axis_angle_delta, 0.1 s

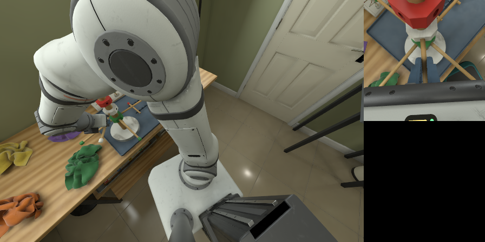R 411 279 212, 48 -21 -85, -40 -92 0, 9. Base. Camera -15 117 673, 48 -26 -84, -47 -88 0

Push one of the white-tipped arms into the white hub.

position: 0.1 0.0 0.0; rotation: -0.48 -0.88 0.00 0.5; gripper: 1.6
base: 0.0 0.0 0.0
